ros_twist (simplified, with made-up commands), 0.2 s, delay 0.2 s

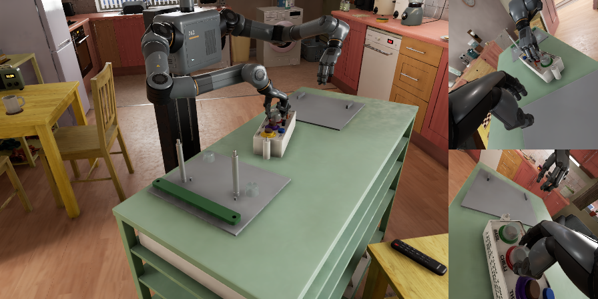R 516 -4 964, 0 1 -100, 48 88 1, 38, tips 17 18 124, 26 72 125, 6 73 125, -13 42 58. L 595 265 1050, 0 0 -100, -17 98 0, 43, tips 16 -17 124, 26 -76 125, 6 -76 124, -13 -40 66. Base. Camera 1159 -1085 1512, -57 66 -49, 77 63 -5

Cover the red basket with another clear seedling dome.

right_twist: {linear: {x: 0.000, y: 0.000, z: 0.000}, angular: {x: 0.00, y: 0.00, z: 0.00}}
right_gripper: {position: 0.046}
right_thumb: {thumb_x: 0.000, thumb_y: -0.014, thumb_z: 0.000}
right_index: {index_x: 0.003, index_y: 0.021, index_z: 0.000}
right_middle: {middle_x: 0.000, middle_y: 0.017, middle_z: 0.000}
right_ring: {ring_x: 0.000, ring_y: 0.000, ring_z: 0.000}
left_twist: {linear: {x: 0.000, y: 0.000, z: 0.000}, angular: {x: 0.00, y: 0.00, z: 0.00}}
left_gripper: {position: 0.043}
left_thumb: {thumb_x: 0.000, thumb_y: 0.000, thumb_z: 0.000}
left_index: {index_x: 0.000, index_y: 0.000, index_z: 0.000}
left_middle: {middle_x: 0.000, middle_y: 0.000, middle_z: 0.000}
left_ring: {ring_x: 0.000, ring_y: 0.000, ring_z: 0.000}
cmd_vel: {linear: {x: 0.000, y: 0.000}, angular: {z: 0.00}}
